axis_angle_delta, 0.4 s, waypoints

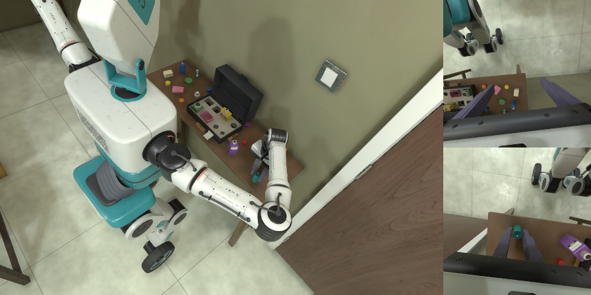R 374 -369 45, 0 0 -100, 5 100 0, 30. L 341 389 262, 0 0 -100, 0 100 0, 128. Base. Camera -204 -559 980, 48 33 -81, 71 -69 14

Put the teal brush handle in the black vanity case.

right position: 0.0 0.0 0.8; gripper: 0.0
base: 0.0 0.0 0.0
